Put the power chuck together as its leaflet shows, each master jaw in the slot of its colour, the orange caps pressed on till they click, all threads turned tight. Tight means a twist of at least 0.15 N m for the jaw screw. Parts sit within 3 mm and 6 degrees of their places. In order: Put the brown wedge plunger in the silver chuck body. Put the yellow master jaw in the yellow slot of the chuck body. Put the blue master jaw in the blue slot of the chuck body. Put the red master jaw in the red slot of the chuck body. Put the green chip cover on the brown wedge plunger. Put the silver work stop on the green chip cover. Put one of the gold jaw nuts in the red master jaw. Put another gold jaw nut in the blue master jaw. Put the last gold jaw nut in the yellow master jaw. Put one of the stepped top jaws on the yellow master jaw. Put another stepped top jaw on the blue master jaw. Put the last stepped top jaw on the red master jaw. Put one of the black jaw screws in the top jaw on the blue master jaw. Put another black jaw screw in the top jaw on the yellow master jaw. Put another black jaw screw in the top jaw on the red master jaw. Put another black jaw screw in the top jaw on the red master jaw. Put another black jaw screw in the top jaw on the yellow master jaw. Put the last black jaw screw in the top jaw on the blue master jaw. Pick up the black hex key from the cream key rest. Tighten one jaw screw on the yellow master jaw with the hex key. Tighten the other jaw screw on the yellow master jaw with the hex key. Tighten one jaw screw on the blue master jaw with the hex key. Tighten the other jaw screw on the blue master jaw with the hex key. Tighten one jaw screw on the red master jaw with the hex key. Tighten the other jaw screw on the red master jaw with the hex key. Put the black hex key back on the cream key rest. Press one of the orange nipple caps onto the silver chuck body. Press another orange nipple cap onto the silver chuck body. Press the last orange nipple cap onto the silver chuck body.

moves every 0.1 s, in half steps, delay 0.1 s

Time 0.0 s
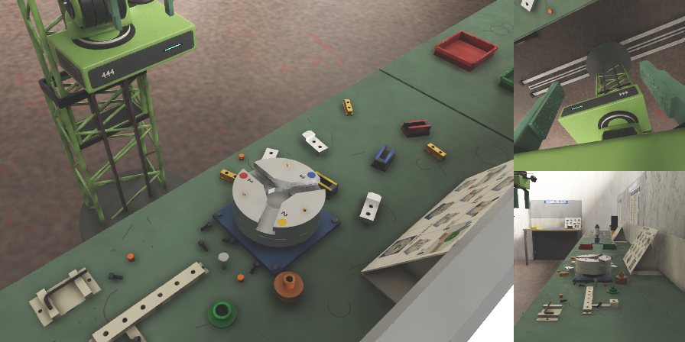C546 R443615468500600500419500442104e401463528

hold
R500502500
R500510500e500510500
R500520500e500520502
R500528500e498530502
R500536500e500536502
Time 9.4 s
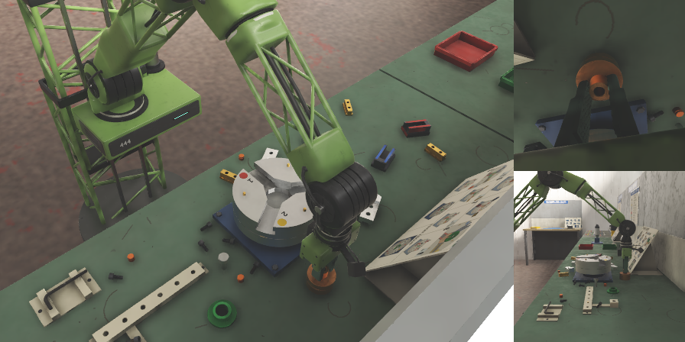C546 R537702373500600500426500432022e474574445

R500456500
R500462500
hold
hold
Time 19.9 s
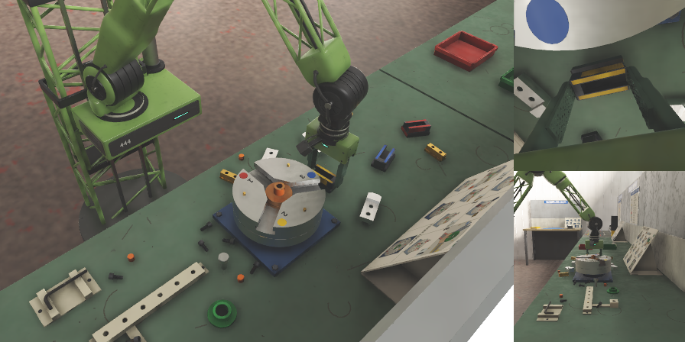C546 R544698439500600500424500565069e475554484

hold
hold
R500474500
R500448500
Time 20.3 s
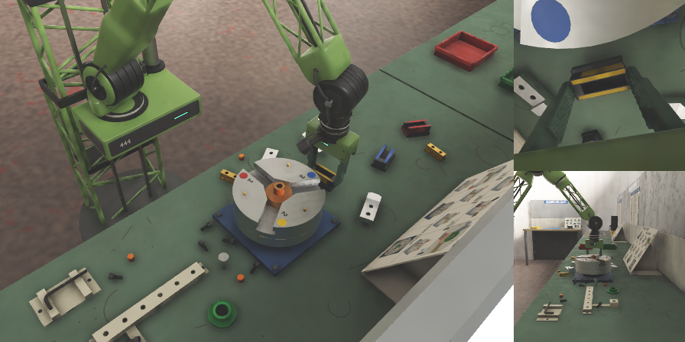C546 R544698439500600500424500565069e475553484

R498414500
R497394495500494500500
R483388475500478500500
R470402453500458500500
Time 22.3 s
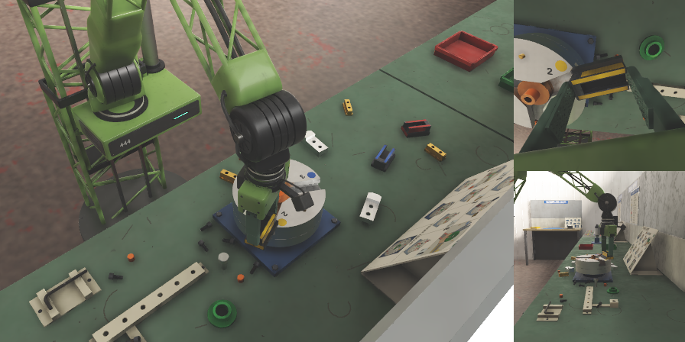C546 R505674378500600500463500407069e448552460

R496536497
R500514502
R500504502500500500500
hold
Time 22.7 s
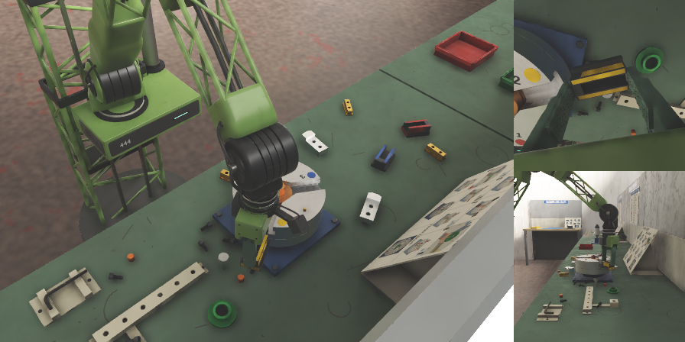C546 R503684376499600500470500405069e450555455

hold
R500498500
hold
R503498505
R506498515
R507496521
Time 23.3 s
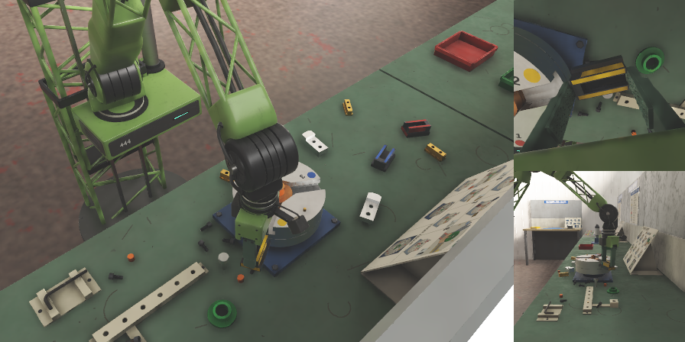C546 R503684376499600500470500405069e450555455

R507496521
R508496517
R506496515
R504496515
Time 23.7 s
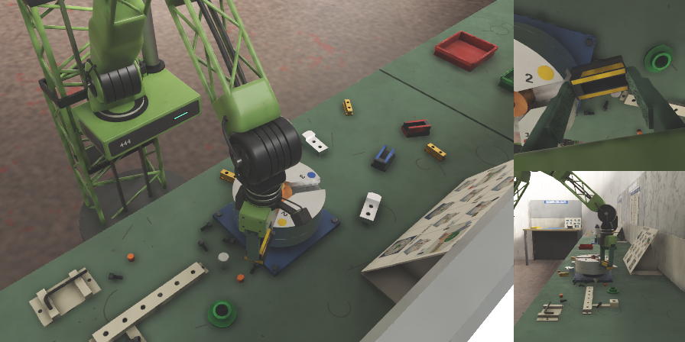C546 R505684380499600500470500405069e451554457

R504498515
R507498519
R508498527
R509496534
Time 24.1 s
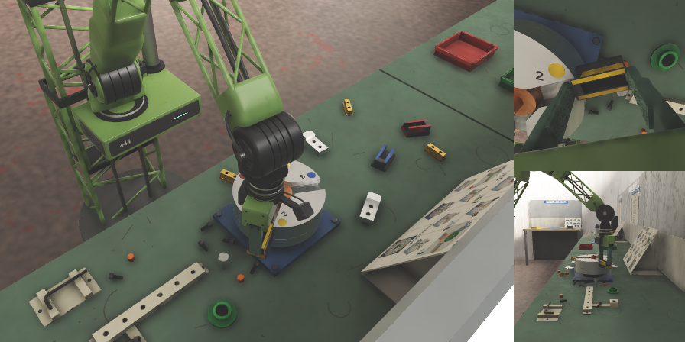C546 R506684384499600500470500405069e451553459

R509496534
R511498534
R512498532
R510498530
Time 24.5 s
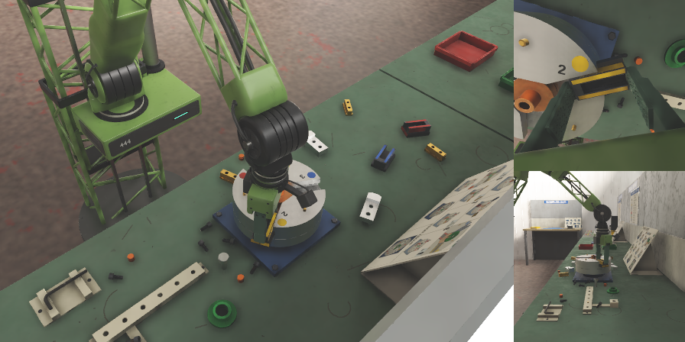C546 R508684391499600500470500405069e452551464

R506498525
R505498519
R504498515
R503498510
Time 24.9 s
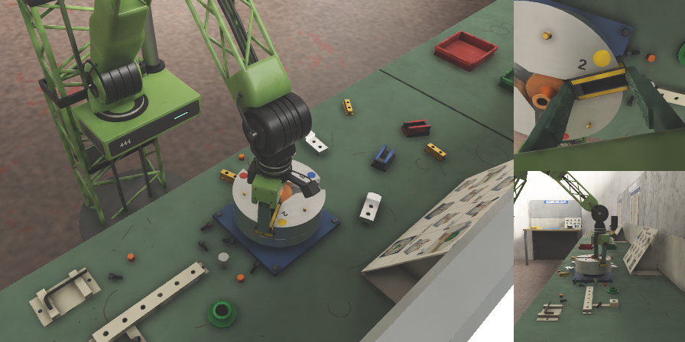C546 R510684396499600500470500405069e452550467

hold
hold
hold
R500500500500500500510
R500500500500500500504
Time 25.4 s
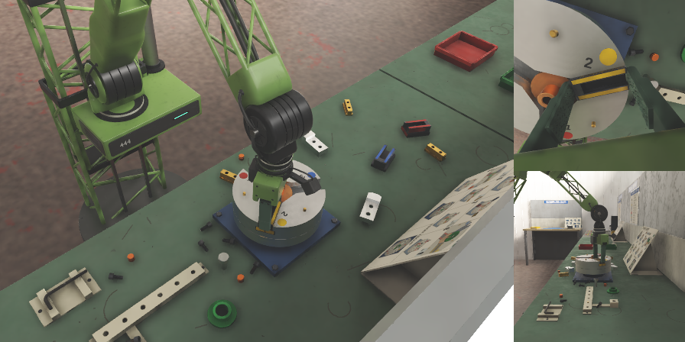C546 R510684397499600500470500405069e452550467

hold
hold
R500500500
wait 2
R500484500
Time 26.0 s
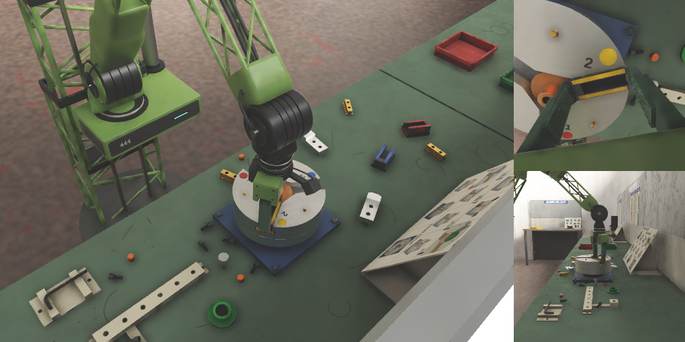C546 R510684397499600500470500405073e452550467

R502468500
R515464506500506500500
R535470511500516500504
R556482518500526500500
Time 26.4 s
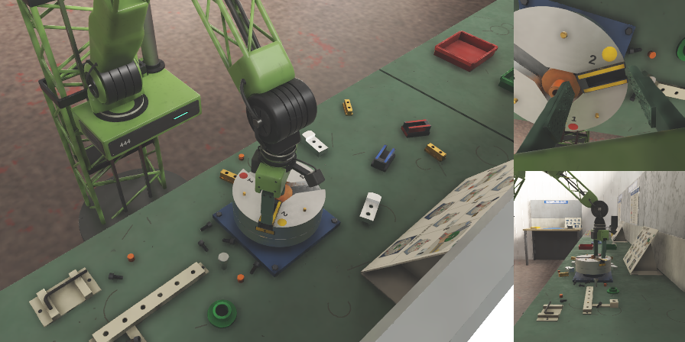C546 R512678398499600500467500406073e451548470

R570492520500532500503
R562502517500528500500
R543502512500518498500
R519500507500510498500
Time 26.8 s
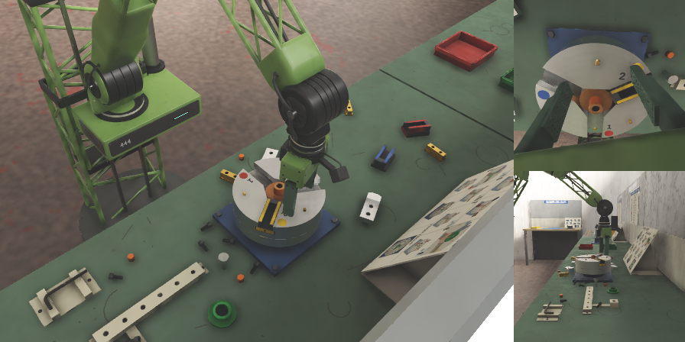C546 R525677402499600500449500414078e458550471

hold
hold
hold
B500501501
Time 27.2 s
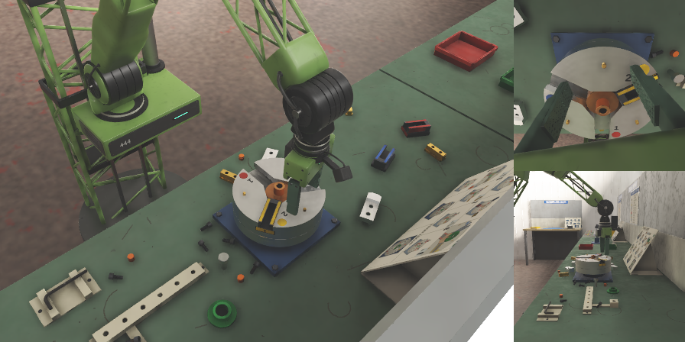C546 R527677402500600500446500416078e459551471

B500505510
B500512527
B500520545
B501526557
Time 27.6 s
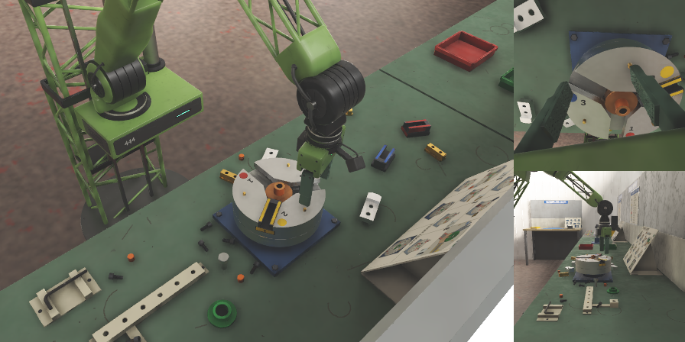C546 R536677412500600500451500413078e463550475

B502528561
B503526557
B504520547
B503513531
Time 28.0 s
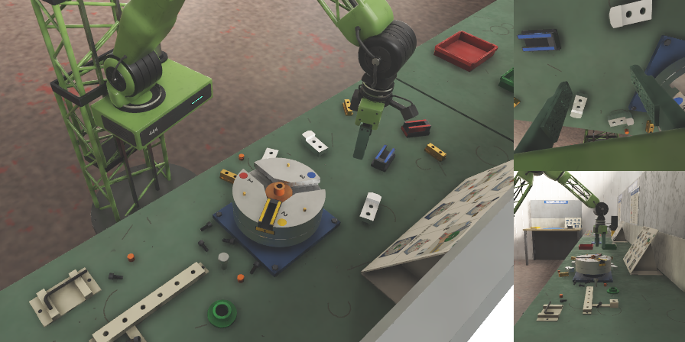C546 R566677448500600500467500406078e483551498

hold
hold
hold
hold
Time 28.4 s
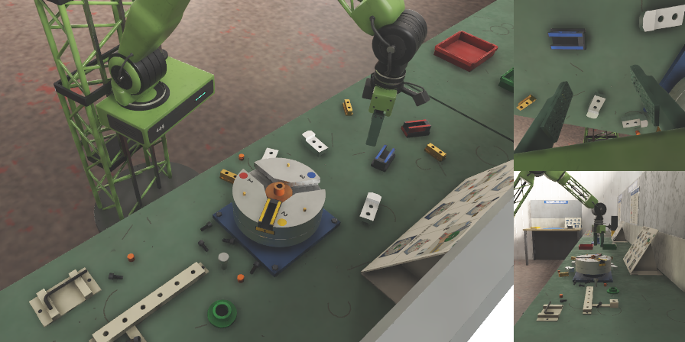C546 R572677455500600500470500405078e489550505

hold
hold
R509512505500504500500
R520526513500510500503
R535546521500516500500
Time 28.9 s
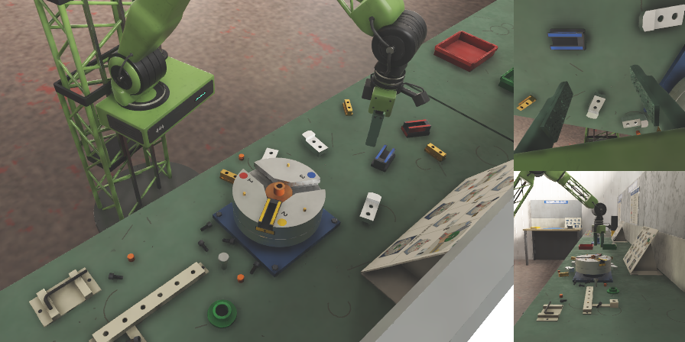C546 R572678456500600500469500405078e489551504

R542558528500522500504
R548566531500524500500
R546562529500524500500
R535546521500518500500
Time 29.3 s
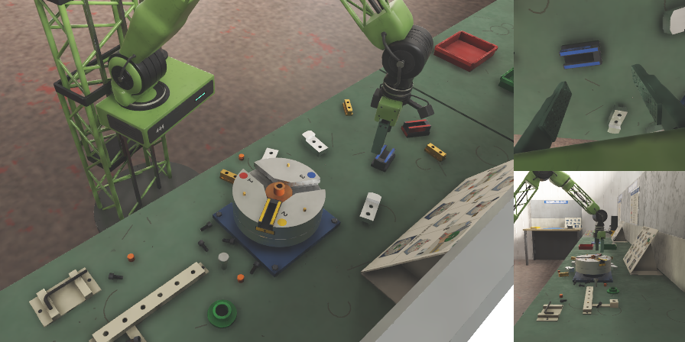C546 R581690461500600500455500411082e499557504

R524532516500512498500
R511514508
hold
R500500500500500500500
